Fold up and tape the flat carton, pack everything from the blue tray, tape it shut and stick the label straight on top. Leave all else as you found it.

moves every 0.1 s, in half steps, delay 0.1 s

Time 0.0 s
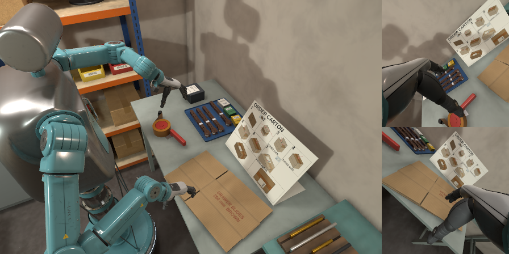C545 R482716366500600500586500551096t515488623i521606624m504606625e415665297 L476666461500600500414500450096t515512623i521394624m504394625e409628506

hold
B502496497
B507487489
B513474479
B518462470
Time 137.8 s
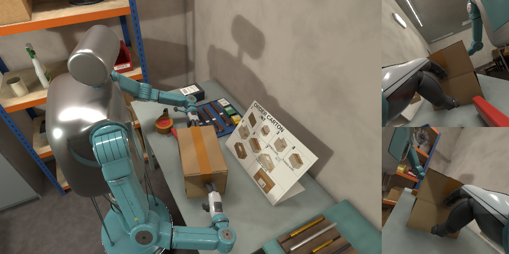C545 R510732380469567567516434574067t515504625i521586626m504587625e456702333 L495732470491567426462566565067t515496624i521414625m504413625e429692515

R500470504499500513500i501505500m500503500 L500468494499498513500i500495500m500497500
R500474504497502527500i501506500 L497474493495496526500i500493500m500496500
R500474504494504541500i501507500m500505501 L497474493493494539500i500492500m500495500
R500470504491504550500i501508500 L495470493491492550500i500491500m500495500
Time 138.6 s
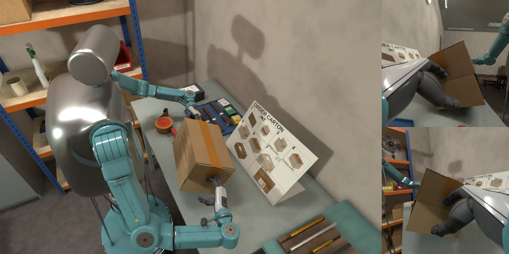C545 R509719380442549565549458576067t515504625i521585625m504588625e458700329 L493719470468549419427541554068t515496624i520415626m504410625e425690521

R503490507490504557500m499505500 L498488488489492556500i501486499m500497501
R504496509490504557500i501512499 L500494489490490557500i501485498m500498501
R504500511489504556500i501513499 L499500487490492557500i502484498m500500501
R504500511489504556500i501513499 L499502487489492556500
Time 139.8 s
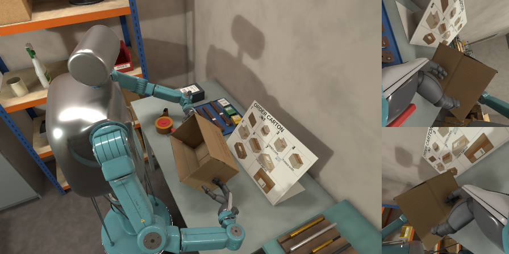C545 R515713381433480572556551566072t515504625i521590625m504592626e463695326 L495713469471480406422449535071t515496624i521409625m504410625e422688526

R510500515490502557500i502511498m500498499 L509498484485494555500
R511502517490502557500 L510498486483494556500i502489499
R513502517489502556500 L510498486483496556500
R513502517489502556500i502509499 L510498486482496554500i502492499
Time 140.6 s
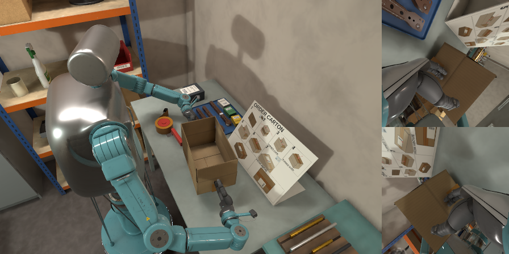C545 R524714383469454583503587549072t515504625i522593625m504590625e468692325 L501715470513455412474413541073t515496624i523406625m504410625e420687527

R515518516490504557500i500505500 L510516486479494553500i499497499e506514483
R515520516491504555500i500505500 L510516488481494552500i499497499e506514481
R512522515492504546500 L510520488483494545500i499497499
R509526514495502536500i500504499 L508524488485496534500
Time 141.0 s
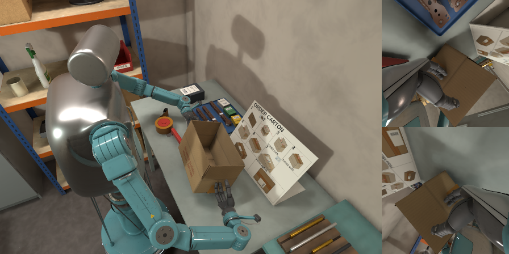C545 R528719385490455589471587541072t515504625i522592626m504590625e472691327 L504719470537455419504413550071t515496624i522410625m504410625e420689525

R504534511500500522500 L507532489490498519500i499494500
R501538508 L503536492
R502526493503500501500i500504500 L498526505
R507508478 L493508520
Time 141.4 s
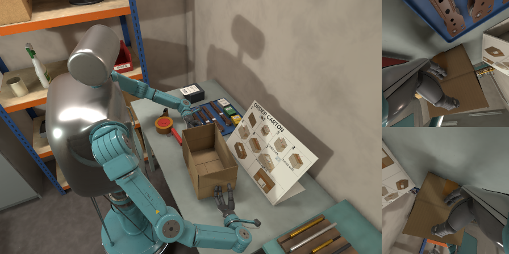C545 R529726385496456590460583539071t515504625i521591625m504590625e476692332 L505726471544456421514417554070t515496624i521411626m504410625e422691521

R510500464i499500500 L490500536
R512498463i500496500 L490498540i500503500
R506498476i500495500 L495498526i500505500
L497500510
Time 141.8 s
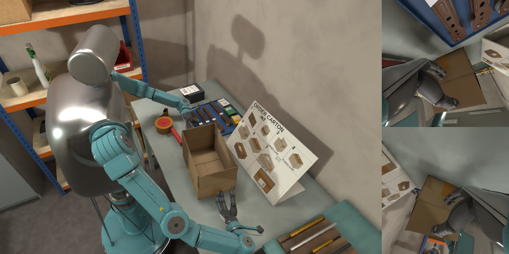C545 R531726378496456590461583540072t515504625i521592625m504590625e480690334 L503726477543455422513417555072t515496624i521407625m504410625e422691522

hold
hold
hold
R508478486499500492500 L492478524505502496500t500495500i500506500m500506500
R515456477499498481500 L482454549513504489500t500489500i500511500m500511500
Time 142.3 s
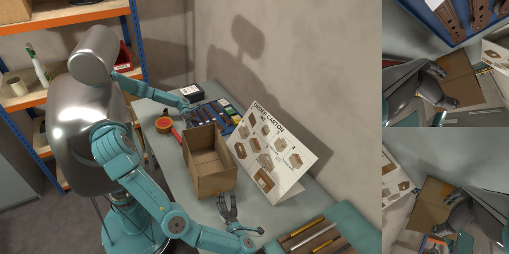C545 R531726378496455589461583540070t515504625i521590625m504590625e481689334 L503726478543455422513417555070t515496624i521410625m504410625e422690522

R516452485497496463500 L471450571526506477500t500489500i500512500m500512500
R516464503495494446500 L463458578538510466500t500490500i500512500m500512500e458450565
R515470511493494436500 L461464583545512461500t500491500i500505500m500505500e458444563
R516470513495494436500 L461468583549514464500t500498500i500505500m500505500
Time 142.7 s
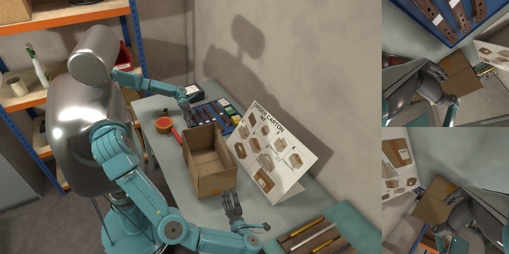C545 R534718376483460590482591537071t515504625i521590625m504590625e479687328 L497718490534464413502408539046t515485625i521423625m504423625e414683534

R514470514493494436500e489488472 L461470583549514466500t500497500
R516470515493494436500e488488475 L465470584550514468500m500501500
R515470518493494436500 L469474582551514470500t501488498i500507499m500503499
R517470517493496436500 L473474581553514471500t500498500i500501500m500501500
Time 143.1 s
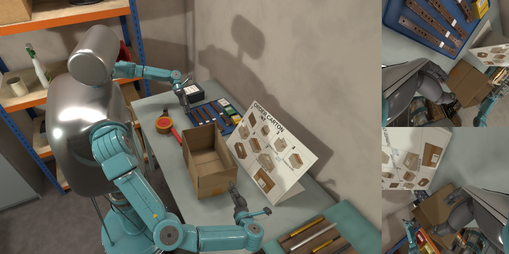C545 R536712379463478590524592532071t515504625i521590625m504590625e477685323 L489712507519492402480402505037t515480625i521428625m504428625e405671544

R517470517491496437500 L477474579555516475500t501491498i500506499m500504499
R517470517491496437500 L480474578554516478500t500504501i500497501m500499501
R517470517493496436500 L484474577554516479500
R515470518493496436500 L488476575555516481500
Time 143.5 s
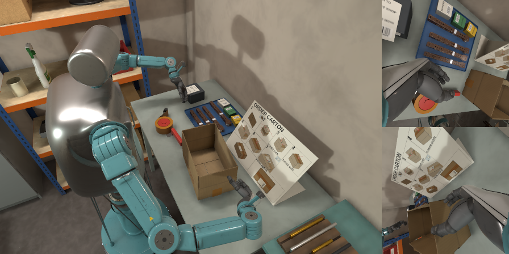C545 R540707382455503589562573529071t515504625i521590625m504590625e474684320 L483708524510528404461413471026t516473624i521432625m504430625e397661549

R513472518491496437500 L494476575558516482500t500502500
R513472518489496438500 L500476573558516484500
R513472518489496438500 L504476573558516489500
R512472519489498436500 L508478572558516491500
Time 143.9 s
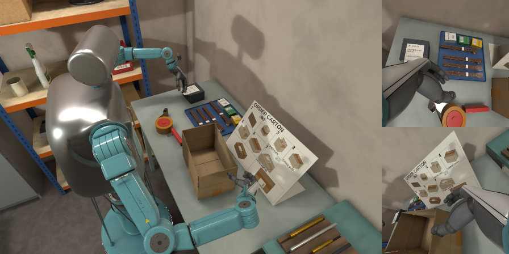C545 R543702386460529587588539528070t515504625i521590625m504590625e471685318 L481704541505563423446437444034t515478624i521429626m504428626e393654552

R510470522489500436500 L514478572559516493500
R508470521487502437500 L519478572560516494500
R510470520485504439500 L523482572559514499500
R510472520484506440500 L528484573560510501500e523492500
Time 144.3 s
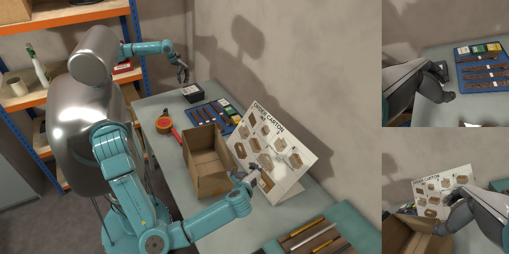C545 R546697390479552583596498526071t515504625i521590625m504590625e467687318 L484701558502590456436467431034t515478624i521429626m504428626e394651552

R510472522484508440500 L528482568556508500500
R509470522483510438500 L526482558548508501500
R507468525481510439500 L517490534529504502500
R506466528479510439500
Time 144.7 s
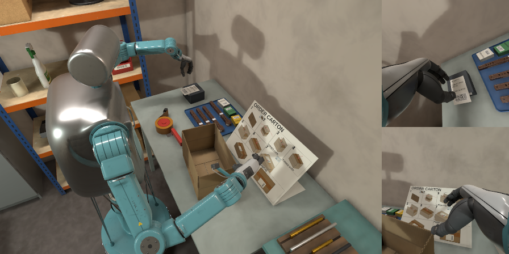C545 R549691394510565575588459524071t515504625i521589625m504590625e463690319 L489697573499600494431495428034t515478624i521429626m504428626e399650552

R505464530476510443500
R507460529474512443500
R511454530471514445500
R513456527471516451500
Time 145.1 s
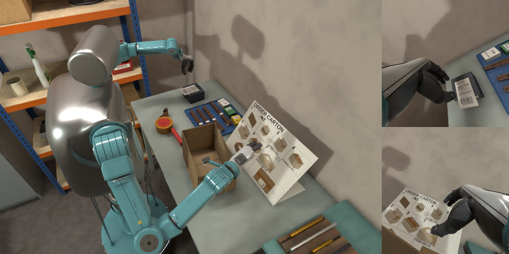C545 R552683400544565562566430528071t515504625i521589625m504590625e461696325 L490697575499600498431498428034t515478624i521429626m504428626e400650552

R510470515482512468500
R504490505
hold
hold
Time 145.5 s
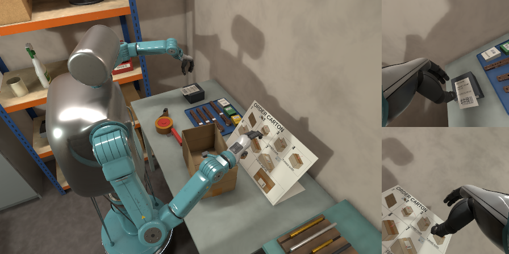C545 R555677403563560549550420534071t515504625i521589625m504590625e462700332 L490697575499600498431498428034t515478624i521429626m504428626e400650552

hold
hold
B500500499
B500499491
B500499476
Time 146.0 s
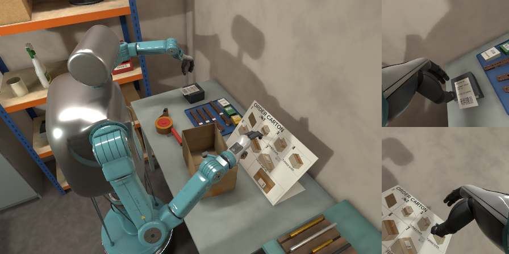C545 R554677403563560549550420534071t515504625i521589625m504590625e461700332 L490697575499600498431498428034t515478624i521429626m504428626e400650552

B500499459
B500499446
L500500500 B500499438
B500499435
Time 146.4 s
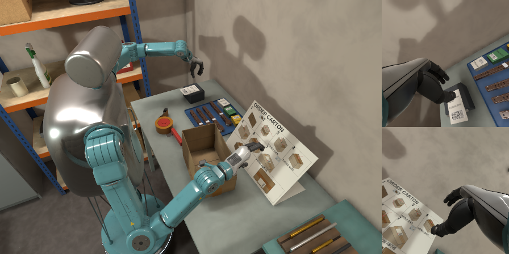C545 R552677385568560541554420528071t515504625i521589625m504590625e452700326 L507697564499600498423498436034t515478624i521429626m504428626e416650551

B500499437
B500499445
B500500457
B500500472
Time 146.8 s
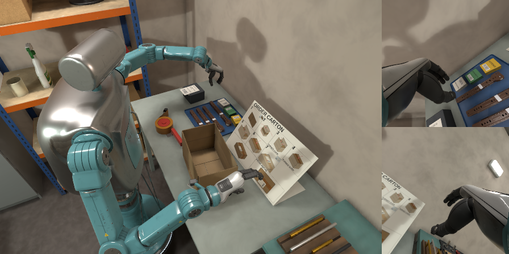C545 R544677357575560528558420517071t515504625i521589625m504590625e434700317 L533697540498600499412498452034t515478624i521429626m504428626e441650545

B500500488
hold
hold
hold
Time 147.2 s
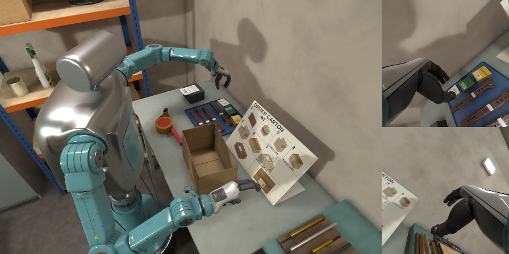C545 R540677349576560524559420514071t515504625i521589625m504590625e428700316 L540697533498600499410498457034t515478624i521429626m504428626e447650543

hold
hold
R500506500 L500506500e502508499
R500518500e501512491 L500518500e501534497
R502536499e501524485 L502536499e503562497
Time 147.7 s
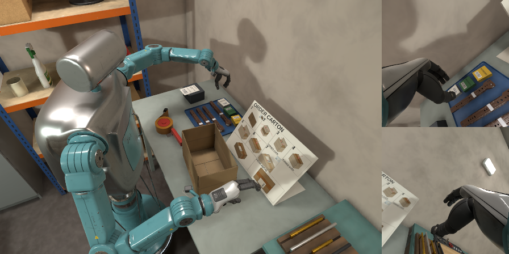C545 R540677350576560524559420514071t515504625i521589625m504590625e429700316 L540697534499600499410498457034t515478624i521429626m504428626e447651543

R503550501e499534485 L502552499e503574497
R503556501e496538489 L501558502501500502500e503576497
R500550500500500500500e498538490 L498552501e503568497
R499542498e501538491 L500542500e502560499
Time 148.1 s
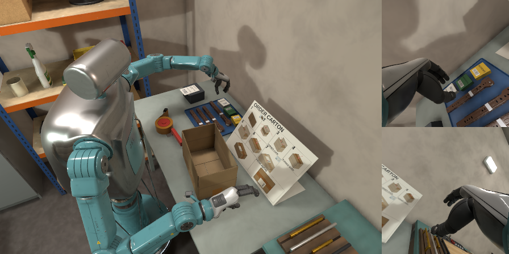C545 R541687350576561524559421514071t515504625i521589625m504590625e428707313 L540707534498600499410498457034t515478624i521429626m504428626e448665542

R499540498e502538493 L500538500e502558499
R500538500e502538493 L500536500e502560499
R498526501e507536489 L499526498499500498500e504558499
R498508501e505520490 Le502538499
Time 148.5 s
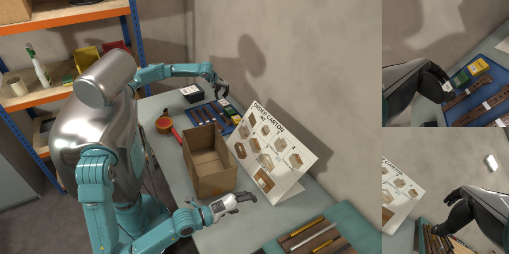C545 R541696350576561524559421514071t515504625i521589625m504590625e428715311 L540716534498600499410497457034t515478624i521429626m504428626e448678542

hold
L499496503
hold
hold
